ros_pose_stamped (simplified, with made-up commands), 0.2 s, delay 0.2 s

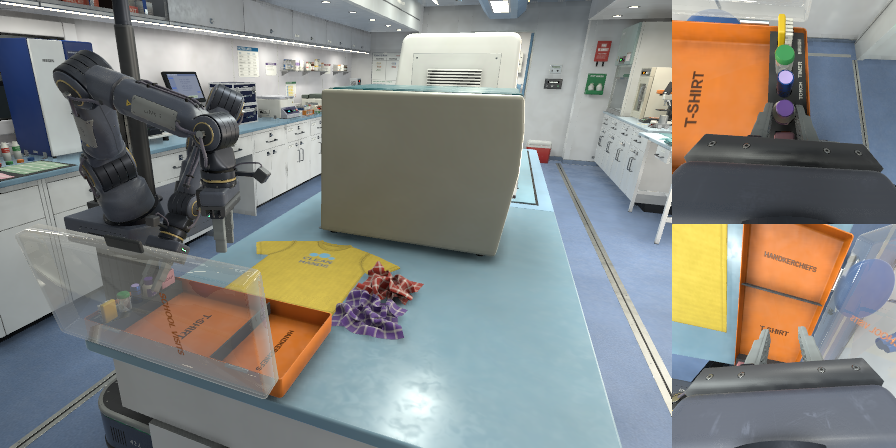R 549 -360 245, 1 0 -100, 34 -94 0, 40. L 275 -317 63, -4 -65 -76, -100 6 0, 31. Base. Camera 1057 -1016 579, -35 87 -34, 93 38 2
right_pose: {position: {x: 0.5492, y: -0.3604, z: 0.2447}, orientation: {x: 0.985, y: 0.172, z: 0.003, w: 0.001}}
right_gripper: {position: 0.0401}
left_pose: {position: {x: 0.2747, y: -0.3168, z: 0.0627}, orientation: {x: 0.643, y: -0.684, z: 0.236, w: 0.251}}
left_gripper: {position: 0.0310}
base: {forward: 0.0000, left: 0.0000, turn_left: 0.000}

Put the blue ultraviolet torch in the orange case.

right_pose: {position: {x: 0.5495, y: -0.3608, z: 0.2445}, orientation: {x: 0.985, y: 0.172, z: 0.003, w: 0.001}}
left_pose: {position: {x: 0.2742, y: -0.3166, z: 0.0629}, orientation: {x: 0.644, y: -0.684, z: 0.235, w: 0.250}}
left_gripper: {position: 0.0419}
